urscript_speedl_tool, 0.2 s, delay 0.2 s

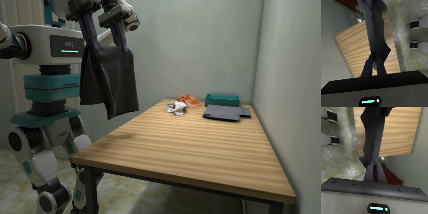R -236 -33 776, 27 95 -14, 85 -31 -43, 10. L -159 -32 926, 27 95 -14, -85 31 43, 13. Base. Camera 1120, 0 22 98, 100 -2 0

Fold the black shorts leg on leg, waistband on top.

speedl(in_tool([0.000, 0.000, 0.000, 0.00, 0.00, 0.00]), a=5) # right
rq_move(245) # right
speedl(in_tool([0.000, 0.000, 0.000, 0.00, 0.00, 0.00]), a=5) # left
rq_move(241) # left
set_base([-0.172, 0.002, -0.06])
